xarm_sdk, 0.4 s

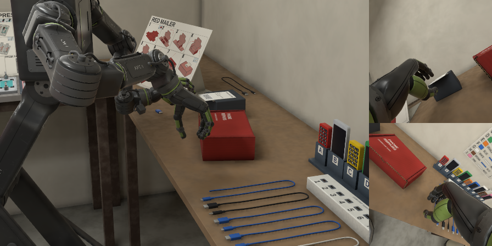R 398 -221 929, -1 1 -100, 98 21 -1, 29, tips 15 25 124, 21 69 125, 4 69 126, -13 69 121, -28 71 109. L 403 236 883, 85 24 -47, -45 -13 -88, 31, tips 15 -24 124, 21 -70 126, 4 -70 125, -13 -71 122, -27 -73 109. Base. Camera 356 -1595 1471, 2 94 -35, 100 -2 -1
right.set_servo_cartesian([398.2, -220.6, 929.4, -179.6, -0.4, 102.4])
right.set_gripper_position(255)
right.move_thumb(15.0, 24.9, 124.3)
right.move_index(20.8, 69.0, 125.1)
right.move_middle(4.3, 68.5, 125.6)
right.move_ring(-12.5, 69.4, 121.5)
right.move_little(-27.9, 71.2, 109.2)
left.set_servo_cartesian([402.7, 235.8, 882.7, -118.0, -0.1, -73.9])
left.set_gripper_position(279)
left.move_thumb(15.1, -23.5, 124.3)
left.move_index(20.9, -70.0, 125.7)
left.move_middle(3.9, -70.0, 125.3)
left.move_ring(-12.5, -70.6, 121.6)
left.move_little(-27.4, -72.8, 109.2)
base.move(0.0, 0.0, 0.0)

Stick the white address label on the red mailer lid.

right.set_servo_cartesian([397.9, -220.2, 929.5, -179.6, -0.4, 102.4])
right.set_gripper_position(253)
right.move_thumb(15.1, 24.8, 124.3)
right.move_index(20.8, 68.9, 125.1)
right.move_middle(4.8, 68.0, 125.1)
right.move_ring(-12.3, 68.8, 121.4)
right.move_little(-28.1, 71.0, 109.2)
left.set_servo_cartesian([439.4, 246.3, 879.5, -118.1, -0.1, -73.9])
left.set_gripper_position(247)
left.move_thumb(15.1, -26.4, 123.8)
left.move_index(20.9, -66.8, 125.2)
left.move_middle(3.9, -68.6, 124.8)
left.move_ring(-12.5, -68.7, 121.6)
left.move_little(-27.5, -69.2, 109.2)
